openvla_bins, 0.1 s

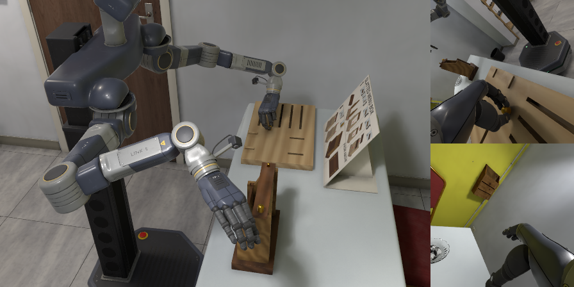R 53 191 949, 24 94 23, 45 10 -89, 96, tips 15 -12 123, 21 106 124, 4 106 125, -13 107 122, -28 104 102. L 230 -76 1875, 24 87 43, 59 -48 65, 10, tips 14 -31 124, 25 -54 126, 7 -57 125, -10 -40 59, -21 -40 53. Base. Camera 1084, -3 -81 -58

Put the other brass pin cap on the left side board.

128 128 128 128 128 128 255 128 128 128 128 128 128 128 128 128 128 128 128 128 128 128 127 122 119 128 129 129 0 128 128 128 128 128 128 128 128 128 128 128 128 128 128 128 128 128 128
